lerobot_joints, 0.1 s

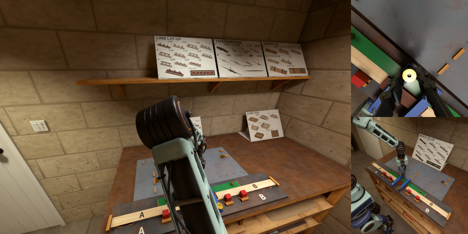R joints -30 33 -53 117 36 48 80, 443 -93 91, 0 1 -100, 83 -55 0, 29. Torso joints 418. Base. Camera 10 113 691, 90 -21 -39, -23 -97 0
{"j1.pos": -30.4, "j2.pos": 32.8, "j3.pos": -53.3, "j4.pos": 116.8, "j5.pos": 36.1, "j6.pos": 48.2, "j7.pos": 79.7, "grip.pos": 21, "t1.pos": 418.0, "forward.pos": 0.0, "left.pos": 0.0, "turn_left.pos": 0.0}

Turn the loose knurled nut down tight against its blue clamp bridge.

{"j1.pos": -34.4, "j2.pos": 36.8, "j3.pos": -59.2, "j4.pos": 116.4, "j5.pos": 41.2, "j6.pos": 51.2, "j7.pos": 101.7, "grip.pos": 12, "t1.pos": 418.4, "forward.pos": -0.1, "left.pos": 0.0, "turn_left.pos": 0.0}
